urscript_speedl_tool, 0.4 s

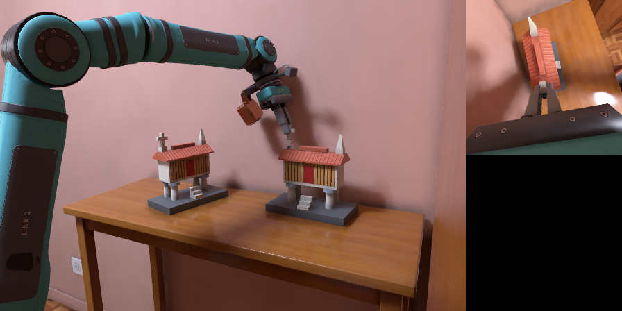R 147 128 964, 33 91 -24, -58 0 -82, 11. Camera 349, -1 20 98, 100 4 0

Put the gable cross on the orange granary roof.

speedl(in_tool([-0.009, -0.001, 0.025, 0.00, 0.00, 0.00]), a=5)
rq_move(254)
